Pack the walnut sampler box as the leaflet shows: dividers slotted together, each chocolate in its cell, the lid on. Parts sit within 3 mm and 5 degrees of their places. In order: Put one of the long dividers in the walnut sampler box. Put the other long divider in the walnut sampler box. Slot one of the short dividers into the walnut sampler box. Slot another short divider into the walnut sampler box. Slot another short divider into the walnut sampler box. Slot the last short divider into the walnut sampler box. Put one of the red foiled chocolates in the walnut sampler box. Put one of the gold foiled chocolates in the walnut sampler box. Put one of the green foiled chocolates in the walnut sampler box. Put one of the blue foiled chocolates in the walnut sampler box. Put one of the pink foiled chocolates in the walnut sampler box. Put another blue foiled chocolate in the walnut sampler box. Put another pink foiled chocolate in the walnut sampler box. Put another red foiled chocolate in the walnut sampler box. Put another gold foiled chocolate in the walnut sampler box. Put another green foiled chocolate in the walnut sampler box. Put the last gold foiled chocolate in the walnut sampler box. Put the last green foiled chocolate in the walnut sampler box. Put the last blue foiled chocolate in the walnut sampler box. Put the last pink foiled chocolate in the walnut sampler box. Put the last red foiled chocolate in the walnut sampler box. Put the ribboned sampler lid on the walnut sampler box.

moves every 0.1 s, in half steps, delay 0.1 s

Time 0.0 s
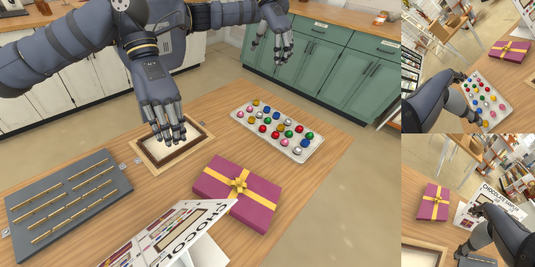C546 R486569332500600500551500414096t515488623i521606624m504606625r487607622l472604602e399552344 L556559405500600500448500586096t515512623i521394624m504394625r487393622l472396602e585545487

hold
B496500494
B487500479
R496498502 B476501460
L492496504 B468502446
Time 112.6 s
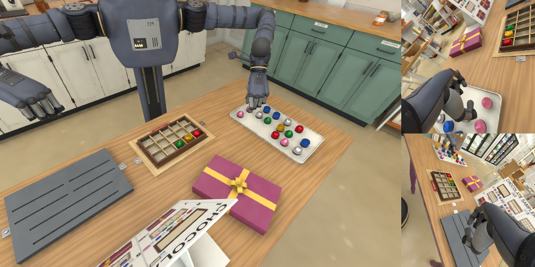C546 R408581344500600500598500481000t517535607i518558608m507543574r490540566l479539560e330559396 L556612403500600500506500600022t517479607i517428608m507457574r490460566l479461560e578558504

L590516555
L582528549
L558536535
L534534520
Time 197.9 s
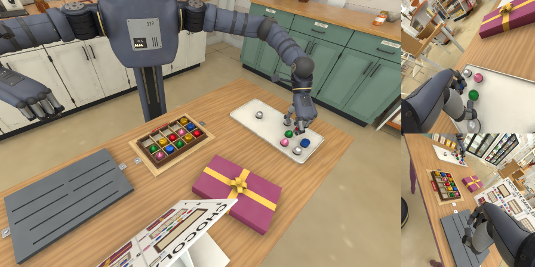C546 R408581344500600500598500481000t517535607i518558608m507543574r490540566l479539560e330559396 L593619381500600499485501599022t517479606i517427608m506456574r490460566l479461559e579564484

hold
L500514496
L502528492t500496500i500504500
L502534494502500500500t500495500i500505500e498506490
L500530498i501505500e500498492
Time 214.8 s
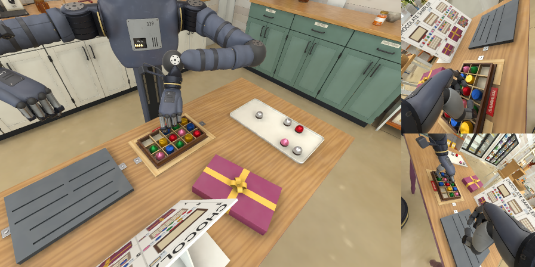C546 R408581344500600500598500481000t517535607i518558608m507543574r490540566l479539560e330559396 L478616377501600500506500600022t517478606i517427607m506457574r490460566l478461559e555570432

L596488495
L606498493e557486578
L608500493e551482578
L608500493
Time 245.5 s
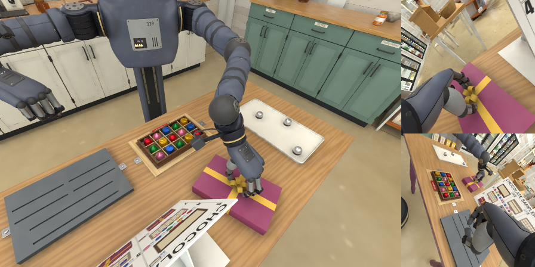C546 R408581344500600500598500481000t517535607i518558608m507543574r490540566l479539560e330559396 L533616319500600500432500573044t515483624i524425625m506423625r490460566l479461560e536564416

Li500499500m500505500
Lt500496500i500502500m500501500r500500499l500500499
Lt501488499i500505500m500502499r500500497l500500498
Lt501483497i499508499m500504498l501500497
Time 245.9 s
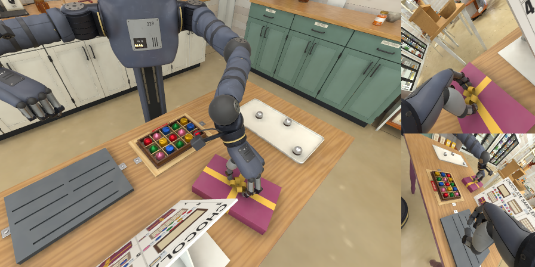C546 R408581344500600500598500481000t517535607i518558608m507543574r490540566l479539560e330559396 L533616319500600500432500573043t515483625i524425625m506425626r490460566l478461559e536564416

Lm500506498r500500497
Lt501485497i499509498m500508498r500500497l501499497
Lr500500497
Lr500500497l500500498
Lr500500497l500500498
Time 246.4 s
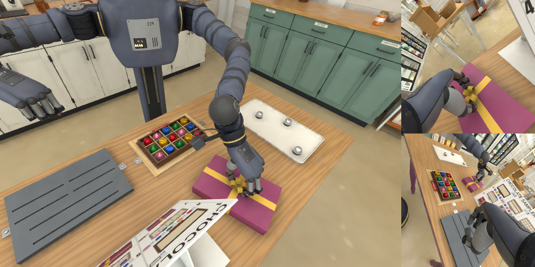C546 R408581344500600500598500481000t517535607i518558608m507543574r490540566l479539560e330559396 L533616319500600500432500573041t515481624i524426625m506425625r490460561l479460555e536564416

hold
Lr500499497l500499498
hold
L500496502
L500484502r500499499l500499499
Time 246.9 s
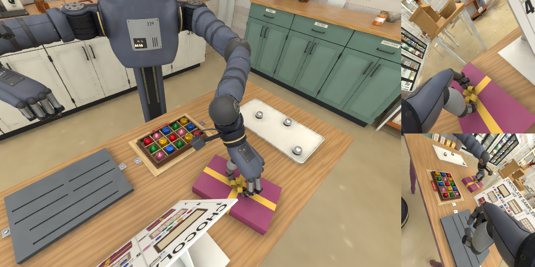C546 R408581344500600500598500481000t517535607i518558608m507543574r490540566l479539560e330559396 L533616319500600500432500573041t515481624i524426625m506425625r490459558l478460553e536564416

L500468500
L498458502500502500500
L494454506500508500500r499499499e514472506
L486450516500516500500
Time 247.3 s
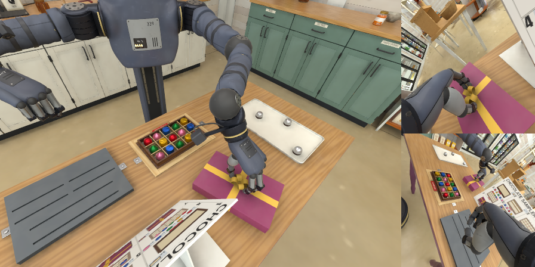C546 R408581344500600500598500481000t517535607i518558608m507543574r490540566l479539560e330559396 L533610319500600500432500573041t515481624i524426625m506425625r490458557l478458552e536562416

L478450528500526500500
L474464540500534500500
L476478546500536500500
L476492548500538502500
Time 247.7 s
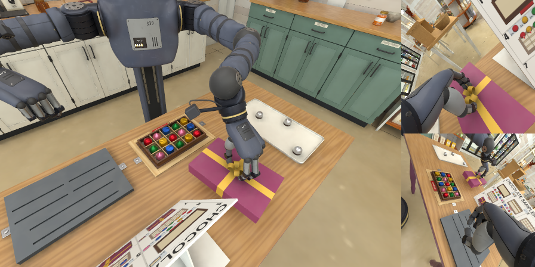C546 R408581344500600500598500481000t517535607i518558608m507543574r490540566l479539560e330559396 L529601325501600500446501584041t515481624i524426625m506425625r489458556l478458551e545557421

L476498550502538502500
L478502552502538500500e544502542
L478500550500538500500e540498540
L476498550500538502500
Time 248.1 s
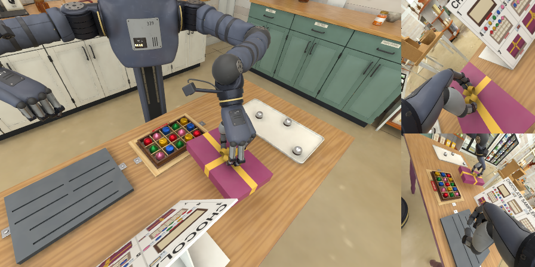C546 R408581344500600500598500481000t517535607i518558608m507543574r490540566l479539560e330559396 L524600335501600500471500596041t515481624i524426625m506425625r489458556l478458551e555558430

L474498548502538502500
L472500544502538502500
L470500542500538500500
L468500540500536500500
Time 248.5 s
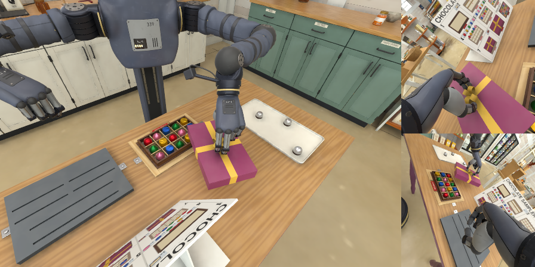C546 R408581344500600500598500481000t517535607i518558608m507543574r490540566l479539560e330560396 L519600345500600500499500600041t515481624i524426625m506425625r489458556l478458551e562559438

L464500538500536500500
L462500536500538502500
L462500534502538502500
L458498530502538500500
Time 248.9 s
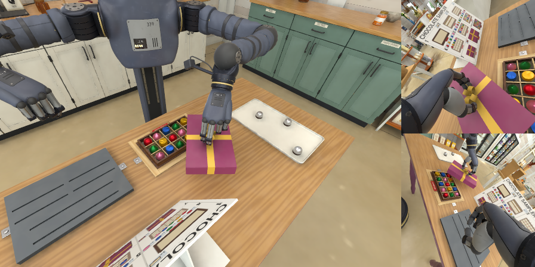C546 R408581344500600500598500481000t517535607i518558608m507543574r490540566l479539560e330560396 L511600354500600499526500597041t515481624i524426625m506425625r489458556l478458551e565560442

L454498528500538500500e500496500
L452500526500538500500e496498494
L452500524500538500500
L450500522500538502500
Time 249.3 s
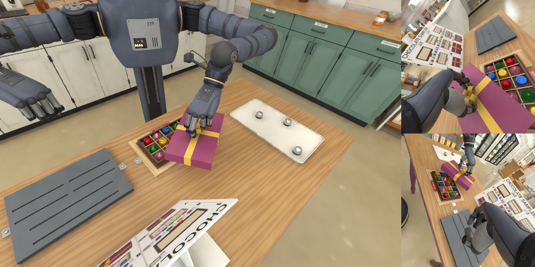C546 R408581344500600500598500481000t517535607i518558608m507543574r490540566l479539560e330559396 L502600360500600500552500585041t515481624i524426625m506425625r489458556l478458551e565560442

L450498520500536502500
L450500522502536500500
L450502522502538500500
L452508522500536500500
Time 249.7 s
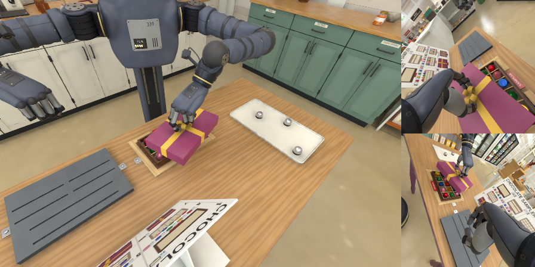C546 R408581344500600500598500481000t517535607i518558608m507543574r490540566l479539560e330559396 L491600365500600500573500568041t515481624i524426625m506425625r489458556l478458551e562562438

L458518524500534500500
L468524520500528502500
L480524514500518502500
L490516508500508500500
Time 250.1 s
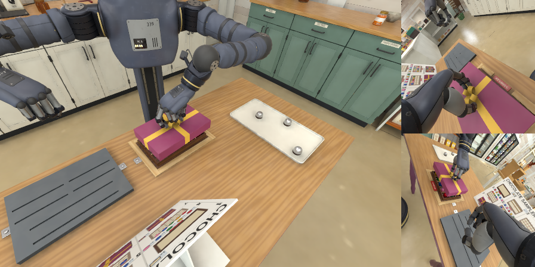C546 R408581344500600500598500481000t517535607i518558608m507543574r490540566l479539560e330559396 L482603369500600500588500548041t515481624i524426625m506425625r489458556l478458551e559566435

hold
hold
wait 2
L500502500
L498506500500500496500
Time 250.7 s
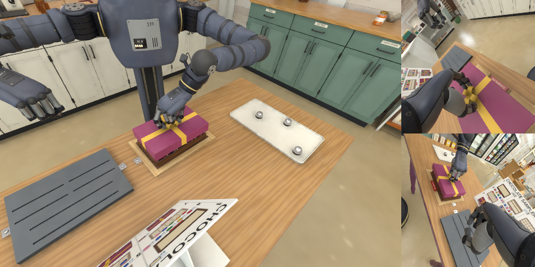C546 R408581344500600500598500481000t517535607i518558608m507543574r490540566l479539560e330559396 L481605370500600500590500545041t515481624i524426625m506425625r489458556l478458551e559567435

L494508502500500494500
L492508502498500494500
L494508502498500494500
L498510500
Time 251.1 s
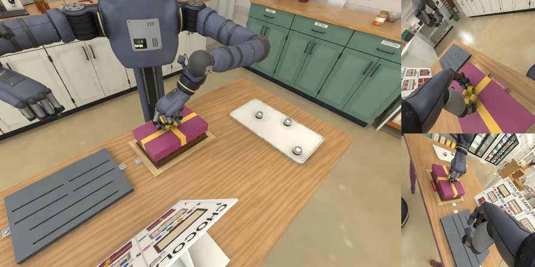C546 R408581344500600500598500481000t517535607i518558608m507543574r490540566l479539560e330559396 L480607370503600500589497545041t515481624i524426625m506425625r489458556l478458551e558567434

L500510500
L502510500e502496502
L502506500e502496502
L504502500
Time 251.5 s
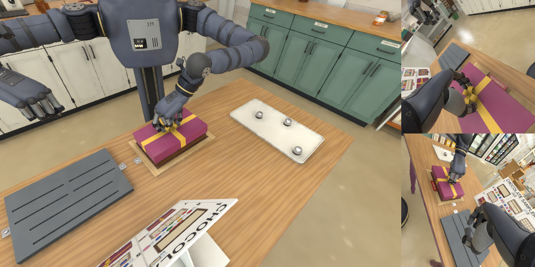C546 R408581344500600500598500481000t517535607i518558608m507543574r490540566l479539560e330559396 L480609370505600499589496544041t515481624i524426625m506425625r489458556l478458551e557567433

L506500502
L506498500
L504500500500500502500
L504502500502500504500
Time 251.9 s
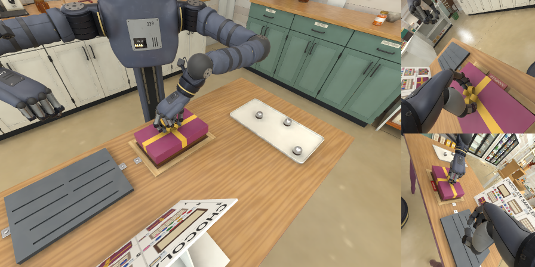C546 R408581344500600500598500481000t517535607i518558608m507543574r490540566l479539560e330559396 L481609370505600499589496545041t515481624i524426625m506425625r489458556l478458551e558567434

L504504500502500504500
L504506500502500504500
L504508500500500504500
L502510500500500504500
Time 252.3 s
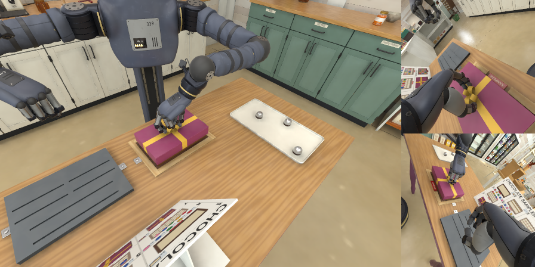C546 R408581344500600500598500481000t517535607i518558608m507543574r490540566l479539560e330559396 L481610370502600500589498545041t515481624i524426625m506425625r489458556l478458551e558568435

L500510500
L498510500502500502500
L498512500
L498512500500500500500
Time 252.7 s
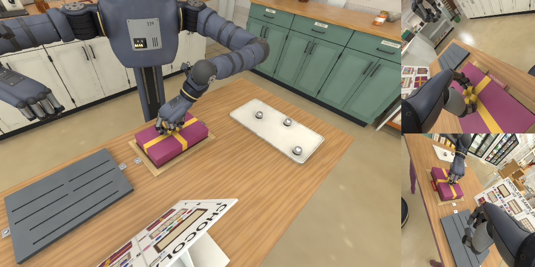C546 R408581344500600500598500481000t517535607i518558608m507543574r490540566l479539560e330559396 L481613370500600501589500545041t515481624i524426625m506425625r489458556l478458551e558570435

L500508502
hold
hold
L500500500
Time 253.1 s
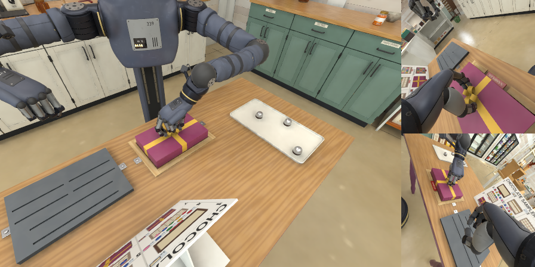C546 R408581344500600500598500481000t517535607i518558608m507543574r490540566l479539560e330559396 L481614370500600501589500545043t515482624i524425626m507424626r489458556l478458551e558571436

hold
Lt501492499i500504500m500504499
Lt499500500i500500501m500500501
Lt500501500i500499500m500498500
Lt500503500i500497500m500497500
Lt500503500i500496499m500496499
Lt500508500i500492500m500493500r500501502l500500502
Lt500509500i500491500m500492500r501503503l501502503
L500500500r500501506l501503504
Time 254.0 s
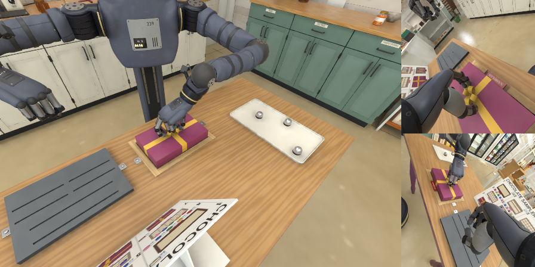C546 R408581344500600500598500481000t517535607i518558608m507543574r490540566l479539560e330559396 L481614370500600501589500545055t515488625i524419625m507418625r490458557l478459552e558571436

Lr500501504l501501504
Lr500500503l500500503
L500494500m500499500r500500502l500500503
L500482500r500500502
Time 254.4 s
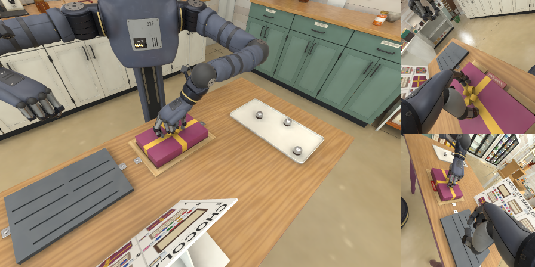C546 R408581344500600500598500481000t517535607i518558608m507543574r490540566l479539560e330559396 L481614370500600501589500545064t515493624i524414625m507414625r490460562l478460557e558571436

L500470502r500500502
L500466504r500500502l501500501
L502462506t500508500i500491500m500491500r500500502
L502458512t500509500i500490500
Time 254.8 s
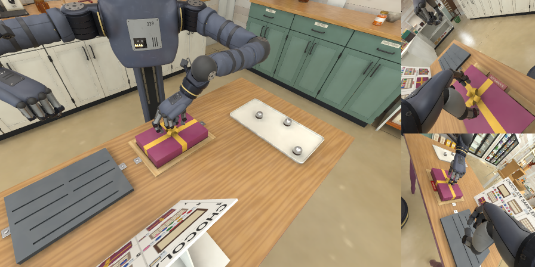C546 R408581344500600500598500481000t517535607i518558608m507543574r490540566l479539560e330559396 L481608370500600501589500545065t515494624i524414625m507413625r490460565l479461559e559569435

L504446524
L504430534m500497500e516460514
L504420538e516452514
L504420538
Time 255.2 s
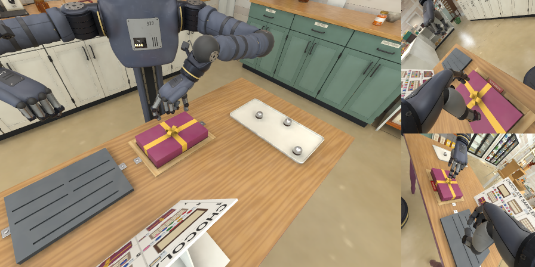C546 R408580344500600500598500481000t517535607i518558608m507543574r490540566l479539560e330559396 L482595376500600500589500545083t515502624i524404625m507404625r490460566l479461559e561563437

L504434534
L504450524
L502472514
L500488506
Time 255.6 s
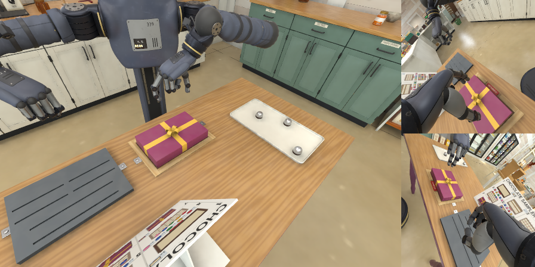C546 R408581344500600500598500481000t517535607i518558608m507543574r490540566l479539560e330560396 L483583382500600500589500545084t515503624i524404625m507404625r490460566l479461559e564556440

hold
hold
hold
hold
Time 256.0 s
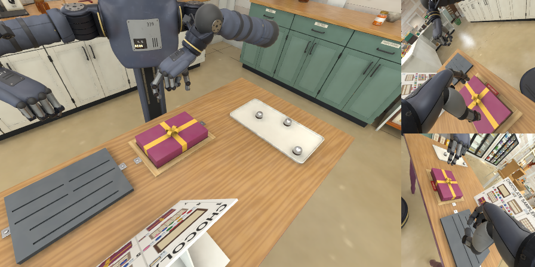C546 R408581344500600500598500481000t517535607i518558608m507543574r490540566l479539560e330560396 L483582382500600501589500545084t515503624i524404625m507404625r490460566l479461559e564555440

hold
hold
hold
hold
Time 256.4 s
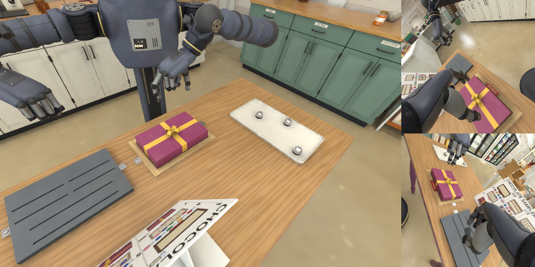C546 R408581344500600500598500481000t517535607i518558608m507543574r490540566l479539560e330560396 L483582382500600501589500545084t515503624i524404625m507404625r490460566l479461559e564555440

done
